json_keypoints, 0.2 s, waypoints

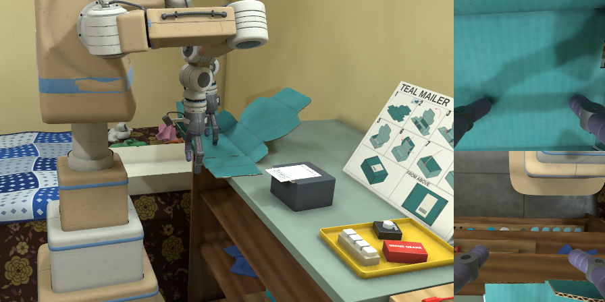R 259 -148 851, 0 0 -100, 3 100 0, 75, tips 0 -46 146, 0 45 147. L 391 91 838, 11 -1 -99, 3 100 -1, 73, tips 0 46 146, 0 -44 147. Base. Camera -111 -1331 1336, 35 87 -34, 94 -35 5
{"right": {"points": [258.8, -147.4, 970.8, 257.5, -194.8, 850.9, 260.0, -100.2, 850.8], "thumb": [0.0, -46.3, 146.4], "index": [0.0, 44.9, 146.8]}, "left": {"points": [378.2, 93.0, 957.7, 392.4, 137.9, 837.9, 389.2, 44.7, 838.9], "thumb": [0.0, 45.7, 146.0], "index": [0.0, -44.1, 146.5]}, "base": [0.0, 0.0, 0.000]}

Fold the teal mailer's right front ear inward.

{"right": {"points": [266.4, -153.6, 950.6, 265.3, -201.0, 830.6, 267.9, -106.0, 830.7], "thumb": [0.0, -46.6, 146.4], "index": [0.0, 45.3, 146.8]}, "left": {"points": [378.2, 92.1, 950.3, 392.6, 142.7, 831.4, 389.4, 42.3, 830.7], "thumb": [0.0, 46.7, 146.9], "index": [0.0, -50.1, 148.4]}, "base": [0.0, -0.1, 0.000]}
